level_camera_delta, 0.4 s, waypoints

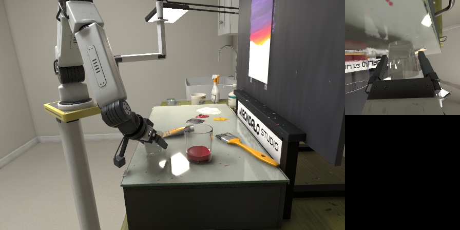R -73 281 640, 37 71 60, -85 0 53, 68. Camera 1233, -2 29 96, 100 5 0

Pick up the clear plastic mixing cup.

R500500500500500500497
